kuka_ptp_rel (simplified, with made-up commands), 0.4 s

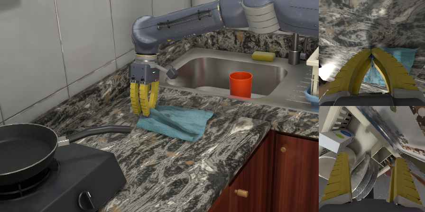R joints 98 12 -88 79 136 -117 108, 639 0 1133, 0 0 -100, -3 -100 0, 110. L joints 90 27 115 41 32 86 150, 540 788 945, -19 13 -97, 81 -54 -23, 0. Camera -750 882 1575, 90 -10 -43, -14 -99 -6

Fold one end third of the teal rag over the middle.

R: PTP_REL {A1 0.00, A2 0.05, A3 0.01, A4 0.04, A5 0.00, A6 0.01, A7 -0.01}
L: PTP_REL {A1 -2.17, A2 -1.61, A3 -3.88, A4 -3.24, A5 -4.27, A6 3.38, A7 3.51}
